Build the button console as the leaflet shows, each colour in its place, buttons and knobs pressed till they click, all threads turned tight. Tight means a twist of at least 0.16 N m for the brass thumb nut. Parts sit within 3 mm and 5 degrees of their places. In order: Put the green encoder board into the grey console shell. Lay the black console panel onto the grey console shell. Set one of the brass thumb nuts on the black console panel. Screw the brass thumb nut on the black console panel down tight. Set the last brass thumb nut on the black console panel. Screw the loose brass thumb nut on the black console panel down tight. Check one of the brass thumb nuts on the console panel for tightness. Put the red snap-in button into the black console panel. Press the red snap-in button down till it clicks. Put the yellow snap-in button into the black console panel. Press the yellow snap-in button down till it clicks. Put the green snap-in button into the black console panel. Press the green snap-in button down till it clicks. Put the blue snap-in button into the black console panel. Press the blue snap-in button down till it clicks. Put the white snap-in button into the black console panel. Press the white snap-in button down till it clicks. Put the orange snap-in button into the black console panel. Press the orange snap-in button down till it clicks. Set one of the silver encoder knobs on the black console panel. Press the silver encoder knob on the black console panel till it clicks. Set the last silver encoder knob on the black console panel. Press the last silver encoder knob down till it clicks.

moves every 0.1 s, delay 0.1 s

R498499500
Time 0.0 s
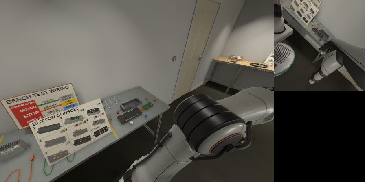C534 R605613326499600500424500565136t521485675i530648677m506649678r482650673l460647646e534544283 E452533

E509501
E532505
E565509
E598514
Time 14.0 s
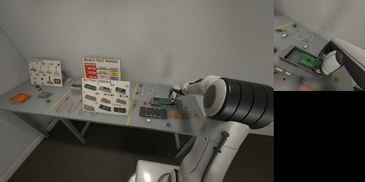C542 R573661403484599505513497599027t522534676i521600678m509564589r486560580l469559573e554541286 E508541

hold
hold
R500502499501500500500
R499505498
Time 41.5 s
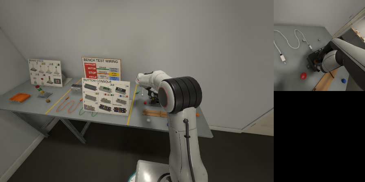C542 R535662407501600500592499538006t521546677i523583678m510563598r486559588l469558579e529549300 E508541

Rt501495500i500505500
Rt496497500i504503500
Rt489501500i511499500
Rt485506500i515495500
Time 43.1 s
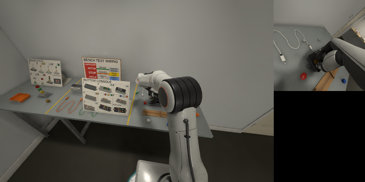C542 R535662407501600500592499538004t515548677i529582678m510563598r486559588l469558579e529549300 E508541

Rt510510498i496490497
Rt505498500i497501500
Rt504496500i499504500
Rt502494500i500505500
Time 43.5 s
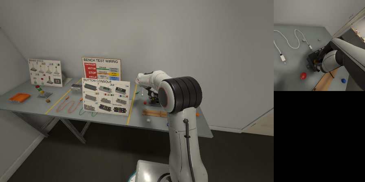C542 R535662407501600500592499538007t521545677i522584678m510563598r486559588l469558579e529549300 E508541

R500500499t498496500i502504500
Rt491499500i508501500
Rt486504500i514497500
Rt485508500i514493500
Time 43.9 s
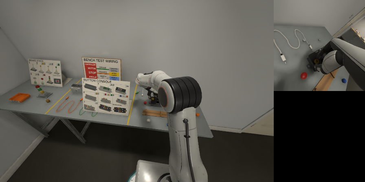C542 R534662407501600500592499538013t516541677i528587678m510563598r486559588l469558579e529550300 E508541

Rt491509500i508492500
Rt500510500i501491499
Rt507511499i495489497
Rt509511499i494488497
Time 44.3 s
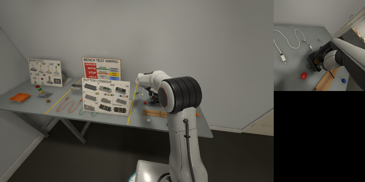C542 R535662407501600500592499538000t507552677i539579678m510563598r486559588l469558579e529550300 E508541

Rt509505500i495491498
Rt509504499i495492497
Rt510504499i494492496
Rt511505498i494492496
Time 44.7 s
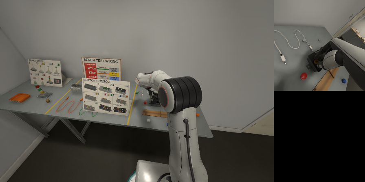C542 R535662407501600500592499538000t510552677i535579679m510563598r486559588l469558579e529549300 E508541

Rt511506498i493492496
Rt512507497i494491496
Rt511508497i494490496
Rt510509497i496490496
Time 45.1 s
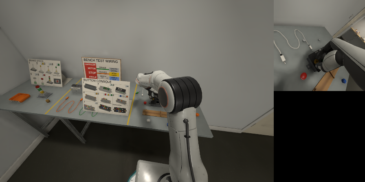C542 R535662407501600500592499538005t516547677i528583679m510563598r486559588l469558579e529549300 E508541

Rt509510497
Rt503498500i498502500
Rt502495500i499505500
Rt500495500i501504500
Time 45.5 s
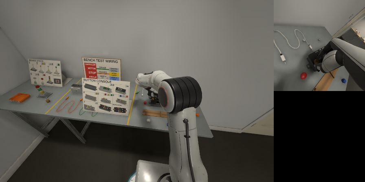C542 R535662407501600500592499538008t522545677i523585678m510563598r486559588l469558579e529549300 E508541

Rt494497500i505502500
R501499499t487502500i511498500
Rt484506500i514494500
Rt488509500i511492500
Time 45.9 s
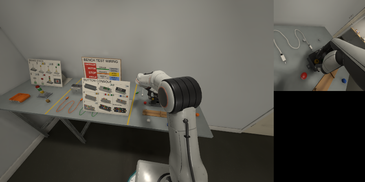C542 R534662407500600500592499538012t513542677i531586678m510563598r486559588l469558579e529550300 E508541

Rt496509500i504492499
Rt505510499i498490498
Rt509511499i494489497
Rt510506500
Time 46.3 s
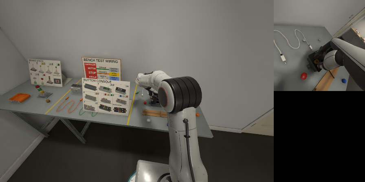C542 R535662407501600500592499538000t508553677i538578678m510563598r486559588l469558579e529550300 E508541

Ri495492497
Rt509504499i495492497
Rt510505498i494492496
Rt511505498i494492496
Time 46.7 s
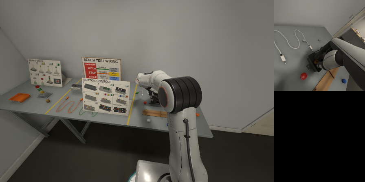C542 R535662407501600500592499538000t510551678i535580679m510563598r486559588l469558579e529550300 E508541

Rt511506498i493491496
Rt511508497i494491496
Rt511509497i495490496
Ri497489497
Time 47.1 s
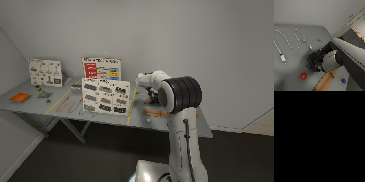C542 R535662407501600500592499538006t518547677i526583678m510563598r486559588l469558579e529550300 E508541

Rt503499500i497501500
Rt502496500i499504500
Rt501495500i500505500
Rt497496500i503503500
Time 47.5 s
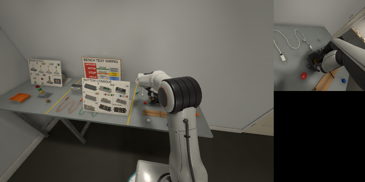C542 R535662407501600500592499538010t522543677i522586678m510563598r486559588l469558579e529550300 E508541

Rt490500500i509500500
Rt485505500i514495500
Rt486508500i514493500
Rt493508500i507492500
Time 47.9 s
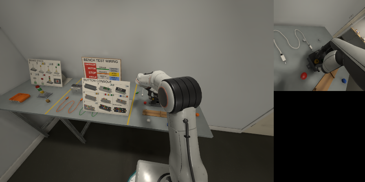C542 R534662407500600500592499538009t510544678i535585679m510563598r486559588l469558579e529550300 E508541

Rt501510499i499491498
Rt508511499i495489497
Rt508510499i494489497
Rt508505500i495492498
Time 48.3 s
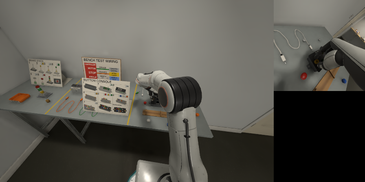C542 R535662407501600500592499538000t508553677i537578678m510563598r486559588l469558579e529550300 E508541

Rt509505499i495492497
Rt510504499i495493496
Rt511505498i494492496
Rt511506498i493492496
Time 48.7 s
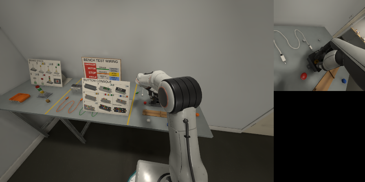C542 R535662407501600500592499538000t511550677i534580679m510563598r486559588l469558579e529550300 E508541

Rt512507497i494491496
Rt511509497i495490496
Rt510510497i496490496
hold
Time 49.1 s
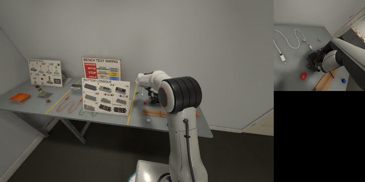C542 R535662407501600500592499538005t519547677i525583678m510563598r486559588l469558579e529550300 E508541

Rt503497500i498503500
Rt502494500i500505500
Rt499495500i501505500
Rt493498500i507502500
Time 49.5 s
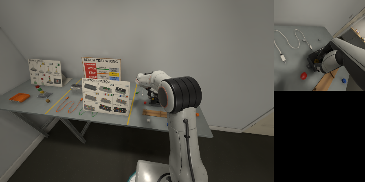C542 R535662407500600500592500538011t523542677i523586678m510563598r486559588l469558579e529550300 E508541

Rt486503500i512497500
Rt485507500i515493500
Rt490508500i510492500
Rt498509499i502492499
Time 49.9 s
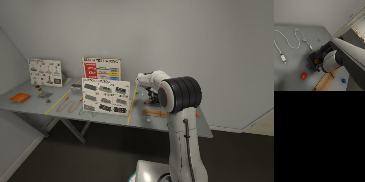C542 R535662407500600500592499538007t507545678i538583678m510563598r486559588l469558579e529550300 E508541

Rt506511499i496490498
Rt509511499i494488497
Rt509506500i495491498
Ri495492497
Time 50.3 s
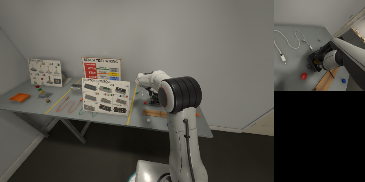C542 R535662407501600500592499538000t509553677i537578679m510563598r486559588l469558579e529550300 E508541

Rt509505499i494493497
Rt510505498i494493496
Rt512505498i494493496
Rt512506498i494492496
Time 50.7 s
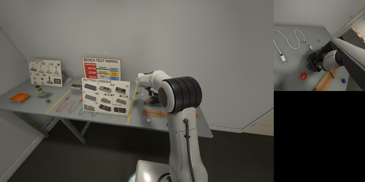C542 R535662407501600500592499538001t512550677i532581679m510563598r486559588l469558579e529549300 E508541

Rt511508497i494491496
R500500499t510509497i495490496
Rt509510497i497490497
Rt504498500i498501500
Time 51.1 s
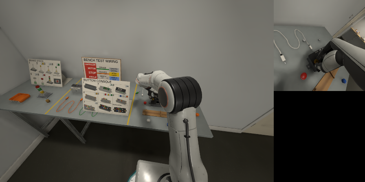C542 R535662407501600500592499538006t520546677i523583678m510563598r486559588l469558579e529550300 E508541

Rt502495500i499505500
Rt500495500i500505500
Rt496497500i505503500
Rt489501500i511499500
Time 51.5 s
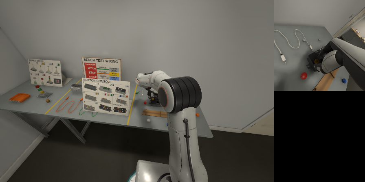C542 R535663407500600500592500538013t522541677i522587678m510563598r486559588l469558579e529550300 E508541

Rt485506500i515495500
Rt486508500i512493500
Rt494509500i505492500
Rt503510499i498490498
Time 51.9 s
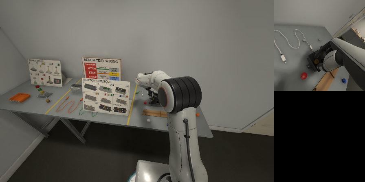C542 R535662407500600500592499538004t505547678i539582678m510563598r486559588l469558579e529550300 E508541

Rt509511499i494488497
Rt510507499i494491497
Rt509505500
Rt509504499i495492497
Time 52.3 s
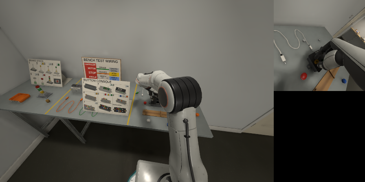C542 R535662407501600500592499538000t509553677i536579679m510563598r486559588l469558579e529550300 E508541

Rt510504499i495492497
Rt511505498i494492496
Rt512506498i494492496
Rt512508497i494491496
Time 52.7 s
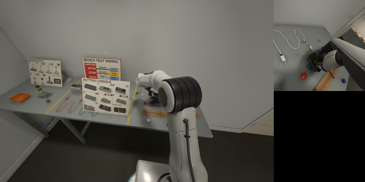C542 R535662407501600500592499538002t513549677i531582679m510563598r486559588l469558579e529550300 E508541

Rt510509497i494490496
Rt509510497
Rt504499500i497500500
Rt502496500i499503500
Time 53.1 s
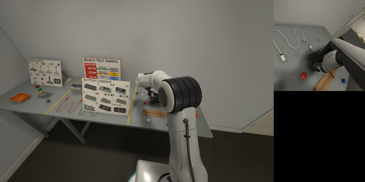C542 R535662407501600500592500538006t521546677i523583678m510563598r486559588l469558579e529550300 E508541

Rt501495500i500505500
Rt498496500i502504500
Rt491499500i508501500
Rt486504500i514496500
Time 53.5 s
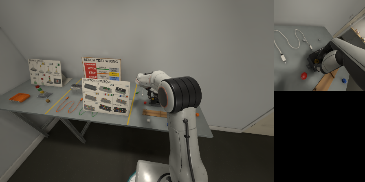C542 R534662407500600500592500538014t521541677i524588678m510563598r486559588l469558579e529550300 E508541

Rt485508500i514493500
Rt491509500i508492500
Rt500509500i501491499
Rt507511499i495489497
